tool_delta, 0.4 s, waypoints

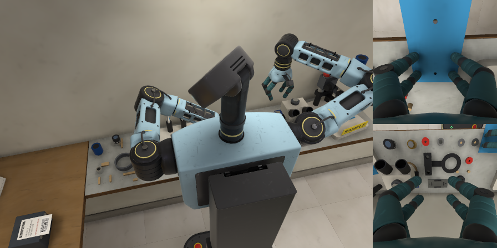R 315 754 847, 0 100 0, -98 0 -18, 42, tips 19 -29 131, 19 29 131, -19 29 131, -19 -29 131. L 86 1007 718, 0 100 0, -99 0 -15, 50, tips 19 33 131, 19 -33 131, -19 -33 131, -19 33 131. Base. Camera 1875, -6 73 68, 100 8 0

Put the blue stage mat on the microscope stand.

R499500500500500500501i500500500m500500500r500500500 L506501502500500500499t500500500i500501500m500500500r500499500 B500500500
